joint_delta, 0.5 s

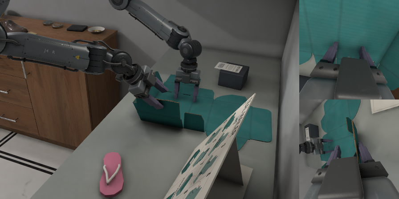R joints -20 30 -35 107 3 -32 61, 354 -128 144, 61 31 -73, -11 -88 -46, 58. L joints 10 -1 -13 56 -21 -64 -66, 428 107 16, -2 -14 -99, -99 14 0, 70. Torso joints 641. Base. Camera 478 -994 670, -16 84 -52, 98 19 0

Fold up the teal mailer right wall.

R500492493490508501491443 L503501501471502512495501 T499 B500500500
